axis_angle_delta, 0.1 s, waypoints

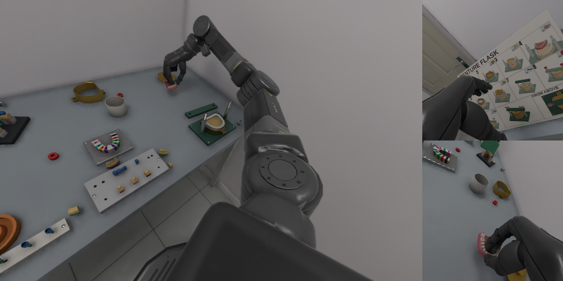R 537 -561 825, 0 0 -100, 70 71 0, 6, tips 14 33 124, 23 53 125, 7 55 125, -10 41 59, -21 40 53. L 398 362 969, 34 0 -94, -94 0 -34, 96, tips 15 12 123, 21 -106 124, 4 -106 125, -13 -107 122, -28 -104 102. Base. Head -60 43. Camera 153 -72 1201, 19 -63 -75, -84 -50 21

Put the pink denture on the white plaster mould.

right position: 0.0 0.0 0.5; rotation: 0.73 -0.62 0.30 0.1; gripper: 0.0; thumb: 0.4 2.2 -0.8; index: -0.2 -1.0 -0.4; middle: -0.1 -1.0 -0.5; ring: 0.0 0.1 -0.2; little: 0.0 0.1 -0.1
left position: 0.0 0.0 0.0; rotation: -0.81 0.52 -0.28 0.6
base: 0.0 0.1 0.0
